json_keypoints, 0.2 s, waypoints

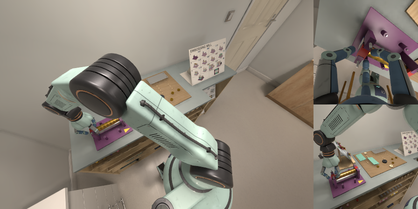R 411 398 105, -4 -1 -100, 9 -100 0, 37, tips 0 -37 147, 18 12 146, -18 11 147. Base. Camera 33 176 691, 50 -27 -82, -47 -88 0
{"arm": {"points": [415.6, 398.9, 224.6, 408.2, 426.8, 104.6, 413.3, 369.6, 104.8], "thumb": [0.0, -36.6, 146.5], "index": [18.4, 11.7, 146.2], "middle": [-18.5, 11.3, 146.8]}, "base": [0.0, 0.0, 0.000]}

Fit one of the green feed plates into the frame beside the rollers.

{"arm": {"points": [415.6, 398.8, 224.7, 408.5, 426.9, 104.7, 413.1, 369.3, 104.8], "thumb": [0.0, -36.9, 146.5], "index": [19.5, 11.8, 146.1], "middle": [-19.6, 11.1, 146.8]}, "base": [0.0, -0.3, 0.000]}
